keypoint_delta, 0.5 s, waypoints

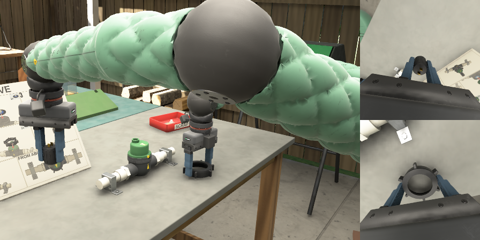R 73 491 1092, 0 100 0, 68 0 74, 81. L -276 344 806, 0 100 0, -99 0 11, 30. Camera 511, 1 30 95, 100 -3 0

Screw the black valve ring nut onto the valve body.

R485396499511500509487500490 L500499500515500498487500501
